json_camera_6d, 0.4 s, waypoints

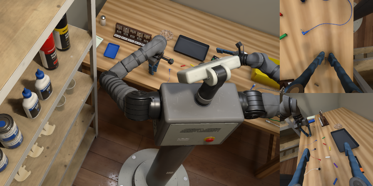R 424 -201 1719, -78 -13 62, 51 -70 50, 124. L 78 -134 1816, -9 52 85, -61 65 -46, 15. Camera 1495, 11 -50 -86
{"right": {"position": [0.424, -0.201, 1.719], "rotation": [-0.369, -0.701, -0.611, 0.509, -0.702, 0.498], "gripper": 0.124}, "left": {"position": [0.078, -0.134, 1.816], "rotation": [0.791, 0.555, -0.256, -0.605, 0.651, -0.458], "gripper": 0.015}}

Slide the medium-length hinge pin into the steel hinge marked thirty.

{"right": {"position": [0.424, -0.201, 1.720], "rotation": [-0.369, -0.701, -0.610, 0.509, -0.701, 0.498], "gripper": 0.124}, "left": {"position": [0.078, -0.129, 1.822], "rotation": [0.787, 0.556, -0.267, -0.611, 0.644, -0.460], "gripper": 0.008}}
